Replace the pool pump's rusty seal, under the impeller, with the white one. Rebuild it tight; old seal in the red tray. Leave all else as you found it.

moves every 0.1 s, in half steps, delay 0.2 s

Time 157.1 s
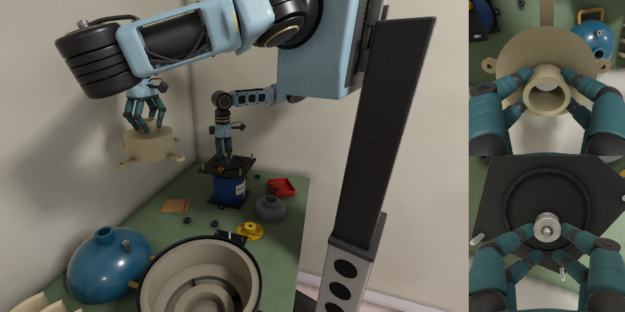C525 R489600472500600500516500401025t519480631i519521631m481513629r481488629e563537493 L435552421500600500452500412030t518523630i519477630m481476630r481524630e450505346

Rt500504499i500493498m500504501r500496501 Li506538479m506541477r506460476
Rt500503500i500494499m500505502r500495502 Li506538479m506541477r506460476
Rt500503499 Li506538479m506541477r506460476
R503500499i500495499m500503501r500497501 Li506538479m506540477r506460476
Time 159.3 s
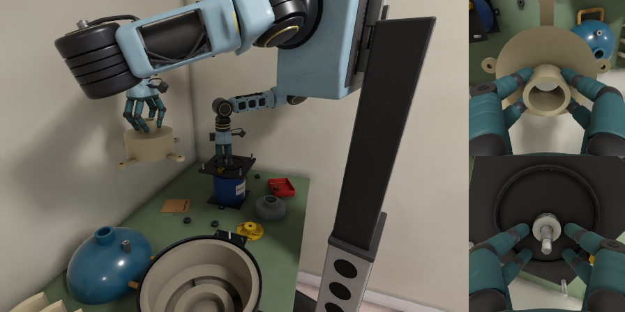C525 R489606472500600500516500401041t519472631i519528631m481528631r481472631e563538491 L435552421500600500452500412030t518523630i519477630m481476630r481524630e450505346

R517376466500490500500 Li506538479m506540477r506460476
R534386429500480500500 Li506538479m506540477r506460476
R551424388500470500500 Li506538479m506540477r506460476
R561468361500462500500 Li506538479m506541477r506460476
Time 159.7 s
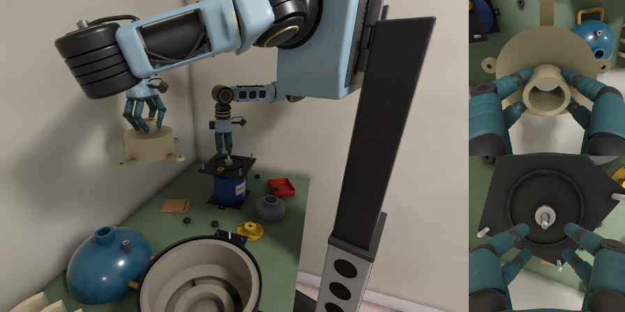C525 R490591471499600500517500402041t519472631i519528631m481528631r481472631e563535495 L435552421500600500452500412030t518523630i519477630m481476630r481524630e450505346

R566514350501458498500 Li506538479m506541477r506460476
R567548348499458497500 Li506538479m506541477r506460476
R565574356499462497500 Li506538479m506541477r506460476
R560594367498464499500 Li506538479m506540477r506460476
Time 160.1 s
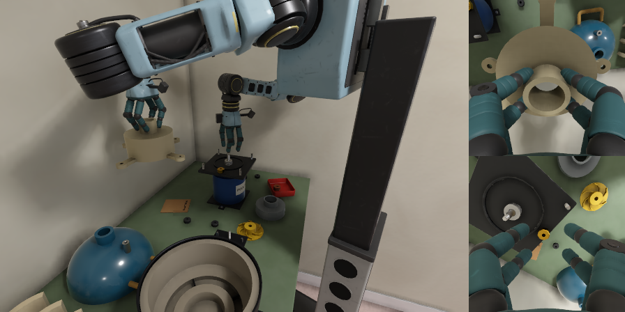C525 R498583452499600501535501406041t519472631i519528631m481528631r481472631e563537493 L435552421500600500452500412030t518523630i519477630m481476630r481524630e450505346

R552612383497468501500 Li506538479m506540477r506460476
R545628401497472501500 Li506538479m506540477r506460476
R538642420497478501500 Li506538479m506541477r506460476
R530652439499484502500 Li506538479m506541477r506460476
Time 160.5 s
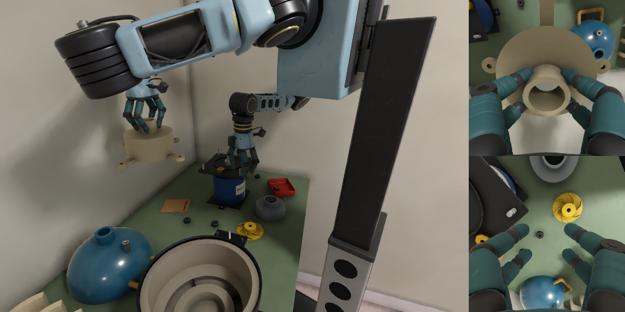C525 R508597430500600501553501415041t519472631i519528631m481528631r481472631e562543483 L435552421500600500452500412030t518523630i519477630m481476630r481524630e450505346

R522648459499488502500 Li506538479m506541477r506460476
R515634476 Li506538479m506541477r506460476
R509600489499496502500 Li506538479m506540477r506460476
R507560497 Li506538479m506540477r506460476
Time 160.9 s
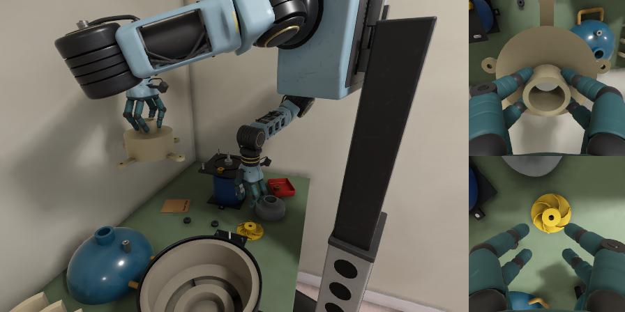C525 R513620419500600500562500421041t519472631i519528631m481528631r481472631e563547473 L435552421500600500452500412030t518523630i519477630m481476630r481524630e450505346

Li506538479m506540477r506460477
Li506538479m506540477r506460477
Li506538479m506541477r506460477
Li506538479m506541477r506460476
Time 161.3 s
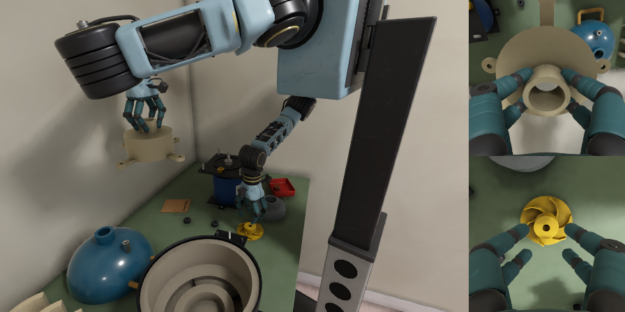C525 R513633417500600500563500423041t519472631i519528631m481528631r481472631e563549468 L435552421500600500452500412030t518523630i519477630m481476630r481524630e450505346

Li506538479m506541477r506460476
Li506538479m506540477r506460476
Li506538479m506540477r506460477
R502500501 Li506538479m506540477r506460477
Li506538479m506540477r506460477
Li506538479m506540477r506460477
Li506538479m506540477r506460477
Li506538479m506540477r506460476
Li506538479m506540477r506460476
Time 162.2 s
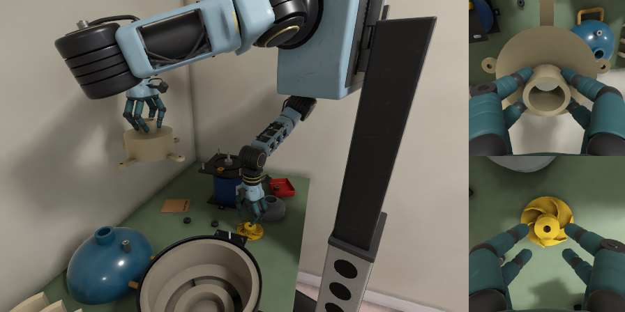C525 R513633417500600500563500422041t519472631i519528631m481528631r481472631e563549468 L435552421500600500452500412030t518523630i519477630m481476630r481524630e450505346

R503502499 Li506538479m506540477r506460477
R504512500 Li506538479m506540477r506460477
R504526500 Li506538479m506540477r506460477
R504542500 Li506538479m506540477r506460477
R503548499 Li506538479m506540477r506460477
R503544499 Li506538479m506540477r506460477
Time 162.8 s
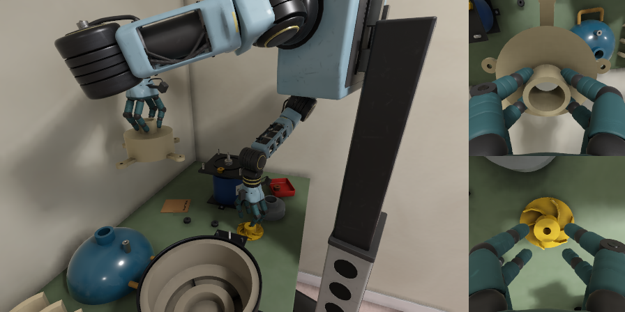C525 R514636417500600500563500422041t519472631i519528631m481528631r481472631e563549468 L435552421500600500452500412030t518523630i519477630m481476630r481524630e450505346

R504534500500500500500t500508500i500493500m500493500r500507500 Li506538479m506540477r506460477
R503522499t500505499i500493499m500493499r500506499 Li506538479m506540477r506460477
R504514500t500518494i500474491m500474491r500525491 Li506538479m506540477r506460477
Rt500506500i500495500m500495500r500505500 Li506538479m506540477r506460477
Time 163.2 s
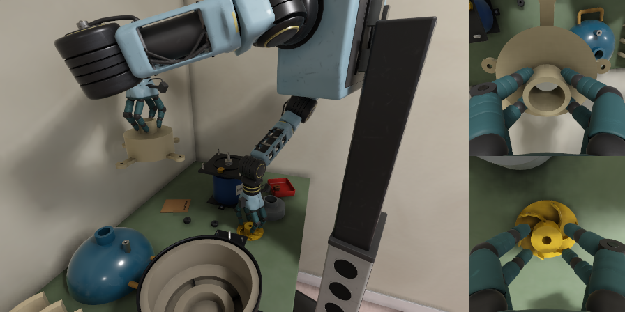C525 R514642417500600500563500422035t519475631i519526631m481526631r481474631e562549463 L435552421500600500452500412030t518523630i519477630m481476630r481524630e450505346

Rt500503501i500497501m500498501r500499501 Li506538479m506540477r506460477
Rt500507498i500488496m500489497r500512496 Li506538479m506540477r506460477
Rt500521489i500467482m500468482r500533482 Li506538479m506540477r506460477
Rt500530482i500458468m500458469r500544468 Li506538479m506540477r506460477
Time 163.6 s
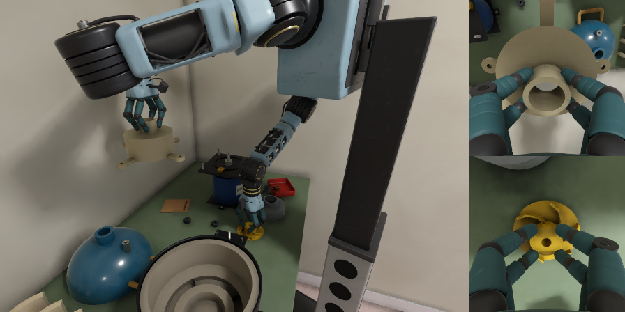C525 R514643417500600500563500422020t519482631i519518630m481518630r481481630e562549462 L435552421500600500452500412030t518523630i519477630m481476630r481524630e450505346

Rt500525486i500463474m500463474r500539474 Li506538479m506540477r506460477
R503492502t499520490i500467478m500468479r500533479 Li506538479m506540477r506460477
R503470502t498518491i500469480m500470481r500532481 Li506538479m506540478r506460477
R501432503t498517492i500470481m500471482r500530482 Li506538479m506540478r506460477
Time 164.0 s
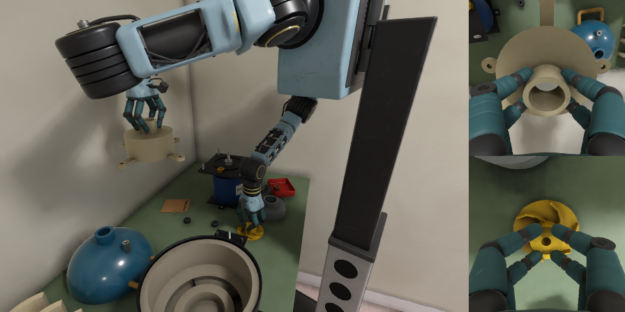C525 R514643417500600500563500422009t520488627i519513629m481512628r481486628e562549463 L435552421500600500452500412030t518523630i519477630m481476630r481524630e450505346

R498390503t498516492i500471482m500473483r500530482 Li506538479m506540478r506460477
R491362506500502500500t498515493i500473484m500474485r500528484 Li506538479m506540477r506460477
R480344513500506500500t498514493i500475485m500476486r500527485 Li506538479m506540477r506460477
R463342524500510500500t498513494i500476486m500477487r500526486 Li506538479m506540478r506460477
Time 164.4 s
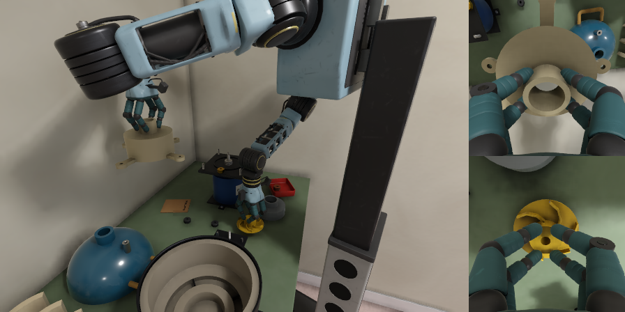C525 R513632418500600500563500422009t520487628i519512628m481511628r481486629e563549467 L435552421500600500452500412030t518523630i519477630m481476630r481524630e450505346

R448344536500512500500i500477487m500478487r500525486 Li506538479m506540478r506460477
R436354551500518500500t498512494m500479488r500524487 Li506538479m506540478r506460477
R429362569501522498500t498512495i500478488m500480489r500523488 Li506538479m506540478r506460477
R428376589501528498500t498511495i500479488 Li506538479m506540478r506460477
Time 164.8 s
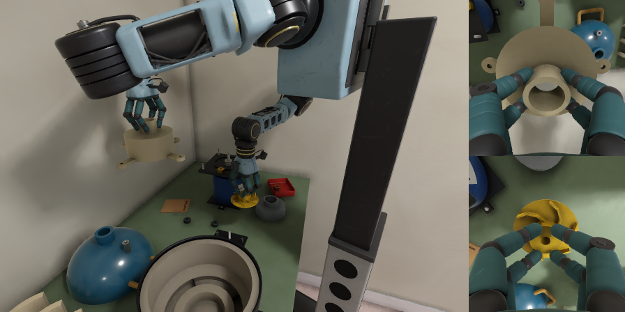C525 R507608421500600500559500419009t520487628i519512628m481511628r481486629e561546475 L435552421500600500452500412030t518523630i519477630m481476630r481524630e450505346

R430388607500532500500 Li506538479m506540478r506460477
R441406628500536500500i500479489m500481489 Li506538479m506540478r506460477
R456424645502538501500i500480489r500522488 Li506538479m506540478r506460477
R482450657502540501500m500481490r500522489 Li506538479m506540478r506460477
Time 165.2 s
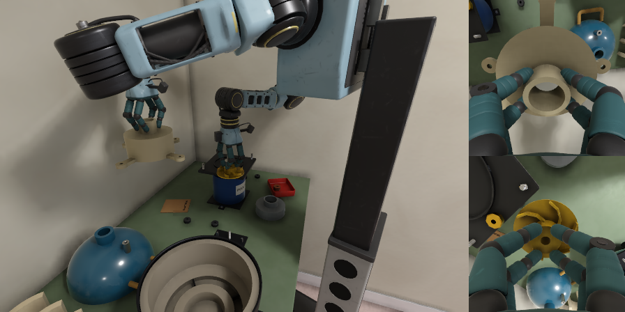C525 R495589435500600499546499411009t520487628i519512628m481511628r481486629e555540481 L435552421500600500452500412030t518523630i519477630m481476630r481524630e450505346

R506472664502540501500 Li506538479m506540478r506460477
R524500647502534501500 Li506538479m506540478r506460477
R534522620502528501500 Li506538479m506540478r506460477
R533530578 Li506538479m506540478r506460477
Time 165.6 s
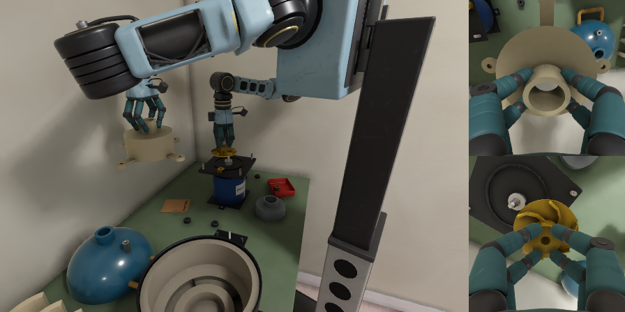C525 R491581459500600499526499403009t520487628i519512628m481511628r481486629e558535492 L435552421500600500452500412030t518523630i519477630m481476630r481524630e450505346

R521522542 Li506538479m506540478r506460477
R511510516501504498500 Li506538479m506540478r506460477
Li506538479m506540478r506460477
Li506538479m506540478r506460477
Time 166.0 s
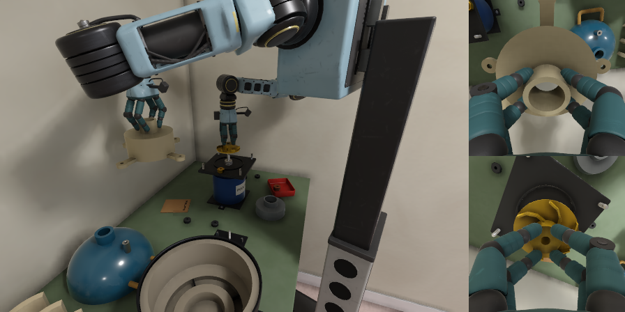C525 R494585472500600500517500401009t520487628i519512628m481511628r481486629e567535498 L436552421500600500452500412030t518523630i519477630m481476630r481524630e450505346

Li506538479m506540478r506460477
Li506538479m506540478r506460477
R504498498 Li506538479m506540478r506460477
R502502497 Li506538479m506540478r506460477
R500510496 Li506538479m506540478r506460477
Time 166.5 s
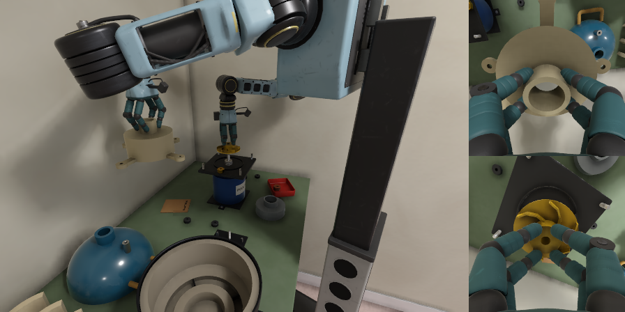C525 R494585473501600500516500401009t520487628i519512628m481511628r481486629e567535498 L435552421500600500452500412030t518523630i519477630m481476630r481524630e450505346

R502520497 Li506538479m506540478r506460477
R502524497 Li506538479m506540478r506460477
R503526499 Li506538479m506540478r506460477
R504526500 Li506538479m506540478r506460477
